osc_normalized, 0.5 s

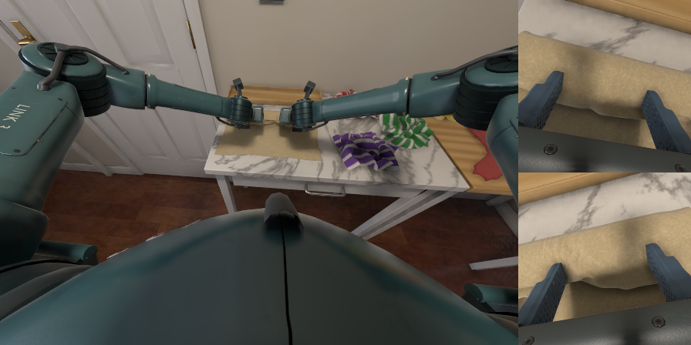R 646 -69 882, 76 1 -65, 1 -100 -1, 80. L 645 97 882, 76 0 -64, 1 -100 2, 80. Base. Head 6 54. Camera 101 7 1288, 58 6 -81, 10 -100 0

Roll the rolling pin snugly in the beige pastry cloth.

[0.057, -0.005, 0.015, 0.000, 0.000, 0.000, -0.46, 0.060, -0.002, 0.016, 0.000, 0.000, 0.000, -0.45, 0.000, 0.000, 0.000, 0.000, 0.000]
